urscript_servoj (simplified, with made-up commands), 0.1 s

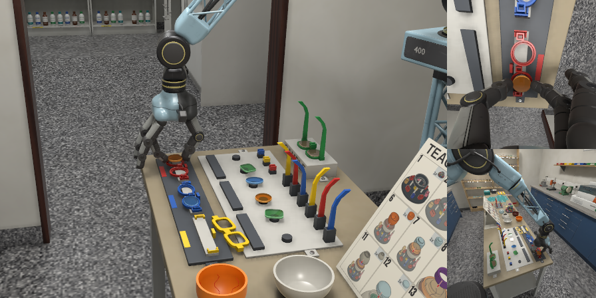R joints 16 61 -6 79 9 40 -10, 799 -261 35, 0 0 -100, 96 -27 0, 34, tips 0 -29 176, 30 94 176, 0 28 178, -30 94 176. Torso joints 664. Base. Camera 1350 908 630, -47 -78 -41, -86 50 3
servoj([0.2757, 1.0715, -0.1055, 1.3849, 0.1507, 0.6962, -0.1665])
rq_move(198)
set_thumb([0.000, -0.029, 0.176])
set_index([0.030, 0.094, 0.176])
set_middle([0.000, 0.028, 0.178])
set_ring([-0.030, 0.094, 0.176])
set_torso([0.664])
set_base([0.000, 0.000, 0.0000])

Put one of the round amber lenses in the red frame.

servoj([0.2759, 1.0732, -0.1053, 1.3843, 0.1508, 0.6947, -0.1666])
rq_move(196)
set_thumb([0.000, -0.030, 0.176])
set_middle([0.000, 0.029, 0.178])
set_base([0.000, 0.000, -0.0002])
